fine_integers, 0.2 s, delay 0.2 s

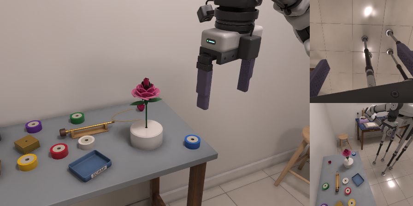R 480 133 376, 0 0 -100, 0 -100 0, 110. Base. Camera 213 522 588, 69 -56 -46, -63 -78 1
47989,13332,37573,31416,6,41,11000,0,0,0

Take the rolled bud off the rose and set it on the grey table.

48111,13319,37507,31417,6,5,11000,11218,1338,0
